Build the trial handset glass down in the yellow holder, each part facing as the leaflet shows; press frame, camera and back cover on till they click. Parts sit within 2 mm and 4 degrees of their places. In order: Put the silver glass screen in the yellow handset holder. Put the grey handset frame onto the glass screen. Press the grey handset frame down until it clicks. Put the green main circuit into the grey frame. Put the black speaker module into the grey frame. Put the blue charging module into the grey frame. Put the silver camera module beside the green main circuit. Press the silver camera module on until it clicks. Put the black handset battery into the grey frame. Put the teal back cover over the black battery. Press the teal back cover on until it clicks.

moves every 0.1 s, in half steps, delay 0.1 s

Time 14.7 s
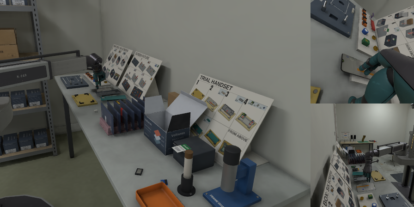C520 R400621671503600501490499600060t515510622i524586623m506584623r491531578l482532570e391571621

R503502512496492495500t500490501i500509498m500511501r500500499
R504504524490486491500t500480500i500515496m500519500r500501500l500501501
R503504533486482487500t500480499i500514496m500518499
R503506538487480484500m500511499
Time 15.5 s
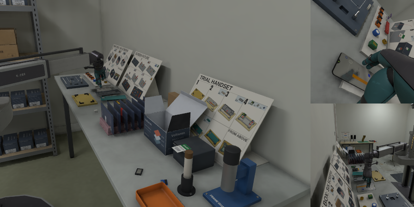C520 R401623683520598490470516594093t515490622i524604619m506605623r491532578l481532570e391569640

R501506523493486488500
R503506512497490493500
R502506504
R502506499
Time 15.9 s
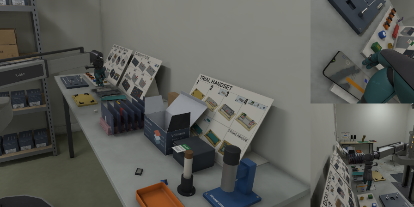C520 R401624688529595487462524589093t515490622i524604619m506605623r491532578l481532570e389570648

R502506499
R502506499
hold
hold
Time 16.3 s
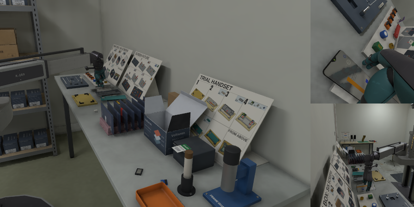C520 R401626688530595488461524589093t515490622i524604619m506605623r491532578l481532570e389571648

R501500497
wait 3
R504500498
R504502498498502501500
R504502498
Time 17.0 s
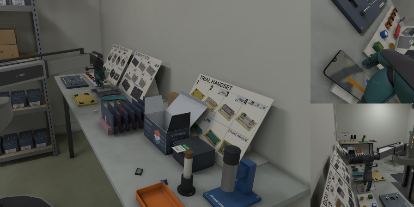C520 R401626688530595488461524589093t515490622i524604619m506605623r491532578l481532570e389571648

R502502499500500500500
R502502499
R502502499
R502502499
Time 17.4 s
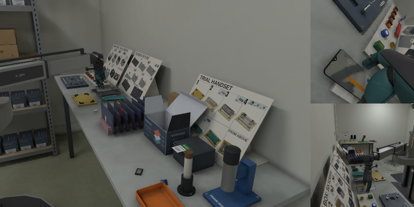C520 R401627688530595487462524589093t515490622i524604619m506605623r491532578l481532570e389572648

R501502497
R501502497
R502502499
R502502499
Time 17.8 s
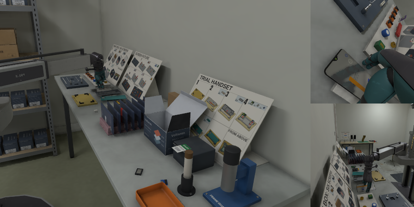C520 R401628688530595487462524589093t515490622i524604619m506605623r491532578l481532570e389572648

R502498499
hold
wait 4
R502500495
R505498491
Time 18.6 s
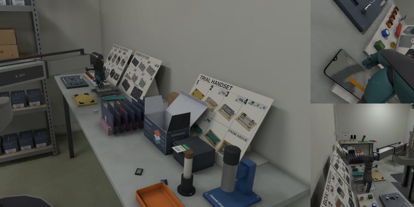C520 R401628688530595487462524589093t515490622i524604619m506605623r491532578l481532570e389572648

R508498488
R509498485
R510500483
R511500480
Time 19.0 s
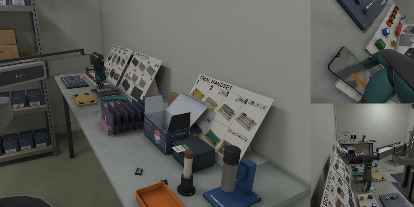C520 R403628686530595487462524589093t515490622i524604619m506605623r491532578l481532570e390572646

R511500480
R510500483
R508500488
R506498493
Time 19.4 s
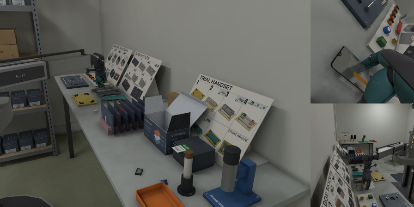C520 R404628682530595487462524589093t515490622i524604619m506605623r491532578l481532570e392572643

R503494497
R502490499
R500484500
R499480503
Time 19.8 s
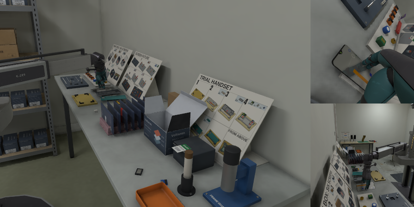C520 R405626682530595487462524589093t515490622i524604619m506605623r491532578l481532570e392571642

R499476503
R501476502
R500482500
hold
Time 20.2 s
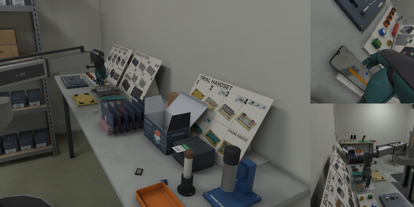C520 R404621682530595487462524589093t515490622i524604619m506605623r491532578l481532570e392567643

R502498499
hold
R503500497
R507500491
R512498482
R516498471
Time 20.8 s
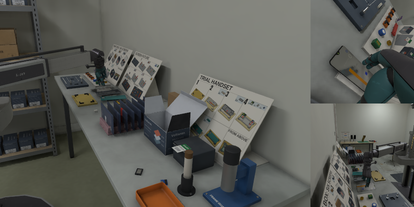C520 R405621682530595487462524589093t515490622i524604619m506605623r491532578l481532570e392567642

R517498464
R517500464
R516502471
R510504483
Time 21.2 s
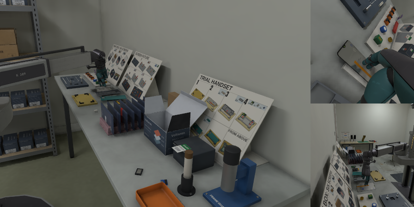C520 R408621675530595487462524589093t515490622i524604619m506605623r491532578l481532570e394567636

R505504491
hold
hold
hold
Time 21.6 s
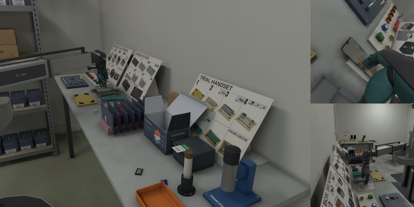C520 R409622673530595487462524589093t515490622i524604619m506605623r491532578l481532570e395568634

hold
R501500497
hold
R502502499
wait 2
R501500497
R501502497
hold
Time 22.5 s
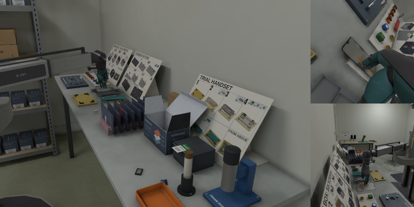C520 R409622673530595487462524589093t515490622i524604619m506605623r491532578l481532570e395568634

R503502497
R504502494
R506500489
R509500485
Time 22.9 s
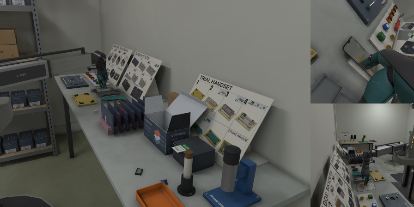C520 R409623672530595487462524589093t515490622i524604619m506605623r491532578l481532570e395568634

R510500483
R510500483
R510500483
R508502488
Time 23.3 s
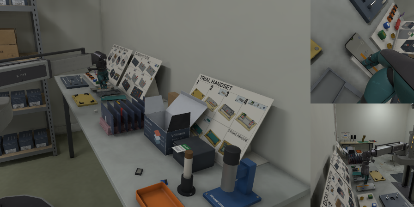C520 R411623669530595487462524589093t515490622i524604619m506605623r491532578l481532570e397569631

R506500493
R503500497
R501500497
hold
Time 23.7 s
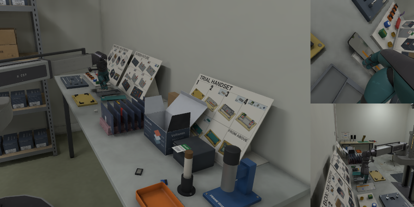C520 R412623668530595487462524589093t515490622i524604619m506605623r491532578l481532570e398569629

hold
R502492499t500505500i500497501m500496500
R502486499t500508500i500494502m500493500
R498484505503498501500t500511500i500491503m500490500
R495486513t500511500i500492502m500489500
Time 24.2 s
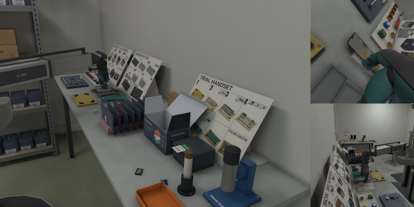C520 R412622668530595487462524589092t515495622i524601620m506602623r491532578l481532570e397568629

R490490522502498504500t500511500i500493502m500489500
R488494527502498506500t500511500i500493501m500489500
R487496530504498505500t500509500i500491501m500489500
R487498532504498505500t500507500i500492500m500495500
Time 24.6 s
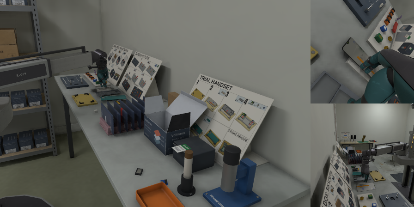C520 R409620672528595489460522589067t515508622i524591622m506588623r491532578l481532570e397566633

R487502532504496505500i500493500m500495500
R486504532504496505500t500501500i500494500
R485506531504498505500t500505499i500493500m500492499r500499498l501500499
R487506530504498505500t500496500i500498500m500499500r500499500l501500500
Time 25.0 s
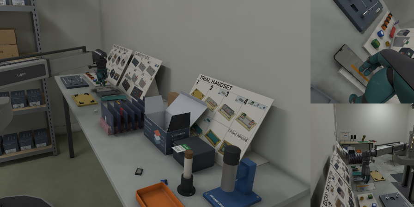C520 R406621680525596492457518588051t515515622i524582623m506581623r491532578l481532570e396567638

R487506532504496505500t500499500l501500501
R487508532502496506500t499499500
R487510530502498506500
R487510530504498505500t500501500
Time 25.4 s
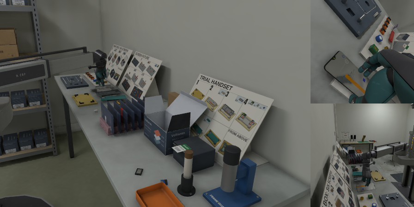C520 R403622687522597495454515588050t515514622i524579623m506579623r491531578l482532570e396569644

R489510524504498505500
R492510517
R497508508
R501506502
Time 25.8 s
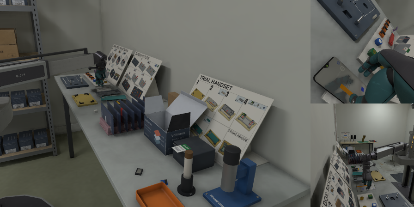C520 R400625692519598497453512587049t515515622i524579623m506579623r491531579l482532571e395572648

hold
hold
hold
R502500499
R502502499
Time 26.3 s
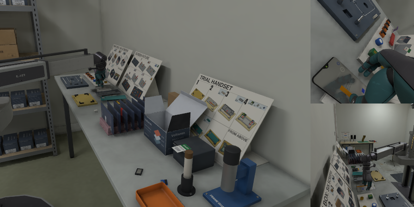C520 R400626693519598497453512587049t515515622i524579623m506579623r491531579l482532571e395572649

hold
R501502497
R501504497
hold
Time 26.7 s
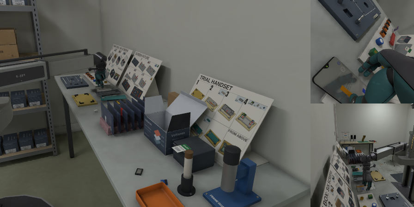C520 R400627693519598497453512587049t515515622i524579623m506579623r491531579l482532571e395573649

R502502499
R502502499
R502502499
R502502499t500501500
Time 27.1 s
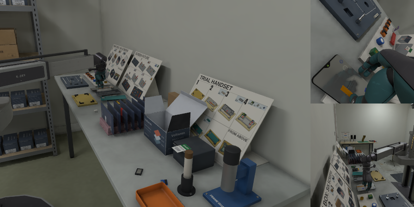C520 R400627693519598497453512587049t515515622i524579623m506579623r491531579l482532571e395574649

R502502499
R501502497
R502498499
R502498499
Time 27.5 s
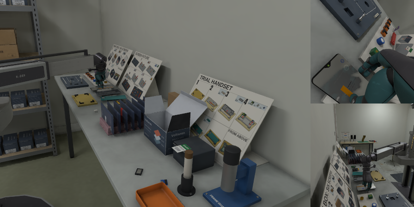C520 R400627693519598497453512587049t515515622i524579623m506579623r491531579l482532571e395574649

hold
hold
hold
Rt500500501
hold
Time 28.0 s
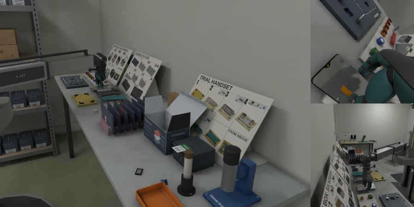C520 R400627693519598497453512587049t515516622i524579623m506579623r491531579l482532571e395574649

R503500497
R504500494
R508500488
R511500484t500499500
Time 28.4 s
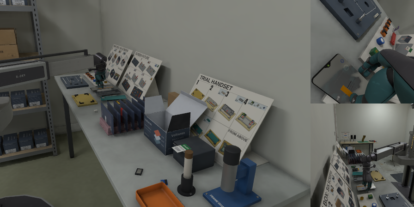C520 R400627692519598497453512587048t515516623i524579623m506579623r491531579l482532571e395574649

R510500483
R509500481t500499499
R509500481
R509500485
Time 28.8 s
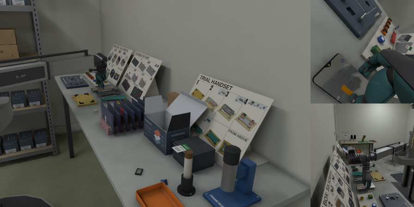C520 R402627689519598497453512588048t515516622i524580623m506579623r491531579l482532571e396574645

R507500491
R504500494
hold
hold
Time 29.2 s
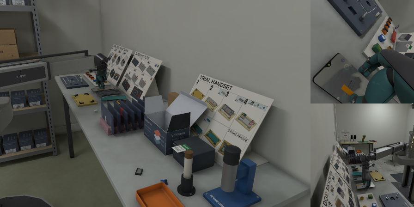C520 R403627687519598497453512588049t515516622i524580623m506579623r491531579l482532571e397574643

R501496502t501498501i500501500m500502500
R501494502501498502500t501494501i500505500m500505500
R502492499t500491500i500508500m500508500
R503492497502500504500t500490500i500510500m500510500
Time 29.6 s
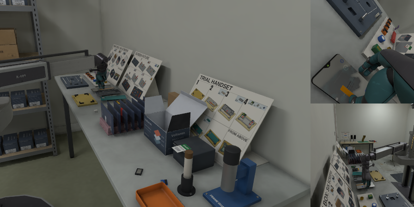C520 R402627687518598497452511587056t515512622i524582623m506583623r491531579l482532571e397574644

R505492496502500506500t500490500i500511499m500511500
R506492493503498507500t500492500m500508500
R506492493502498510500m500505500
R506494493502498510500
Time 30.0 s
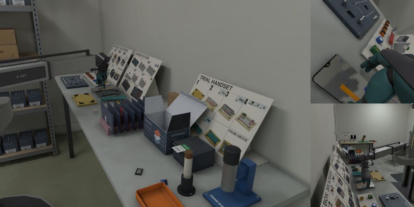C520 R403625686514599499451508587079t515501622i524594622m506594623r491531579l482532571e400573643

R508496492504498509500
R508498492504498509500
R508500492502500510500
R506500493501500508500
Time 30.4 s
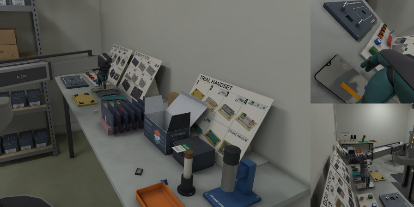C520 R404625685507600501450503586081t515499622i524595622m506595623r491531579l482532571e404573641

R504500494501498506500
R504500494502498506500
hold
hold
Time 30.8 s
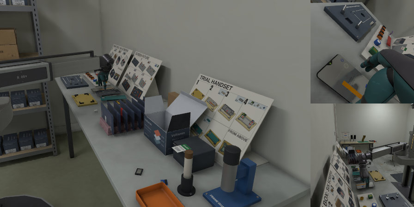C520 R404625684503600502449499586081t515499622i524595622m506595623r491531579l482532571e407574640

hold
R502502499
R502504499498502501500
R502508499
R501512497
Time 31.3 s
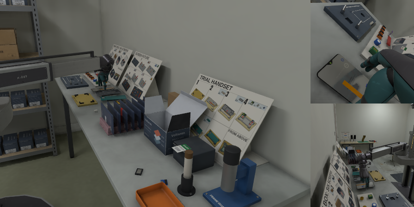C520 R405626684503600502449500586081t515499622i524595622m506595623r491531579l482532571e407575640

R501514497
R502512499
R502510499
R501506497
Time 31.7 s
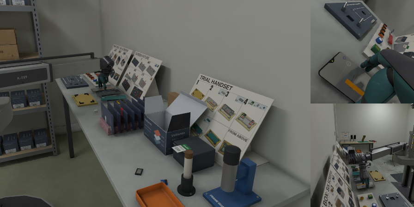C520 R404628684502600501450500586081t515499622i524595622m506595623r491531579l482532571e407577640

R501502497
Rt500502500i500498500m500499500
Rt500505500i500495501m500495500
Rt500508500i500492501m500492500
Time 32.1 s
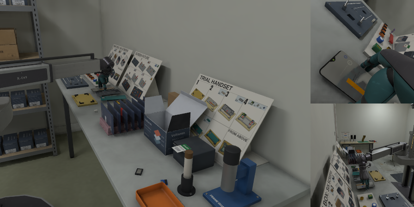C520 R404630684502600501450500586079t515500622i524594622m506595623r491531579l482532571e407578640

Rt500505500m500499500r500500499
Ri500493501m501500500r500500497l501500498
Rt500503500m500501500r500499496l501499497
Rt500505500i500494500m500499500r500499496l501499496
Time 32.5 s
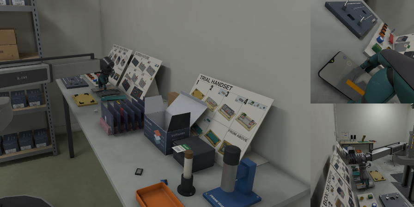C520 R404630684502600501450500586072t515503622i524588623m507591623r491531577l482532569e407578640

Rr500499496
Rt501504500m500499500r500499496l501500497
hold
Ri499495501r500500497
Rt501506500m500499500r500500497l501500499
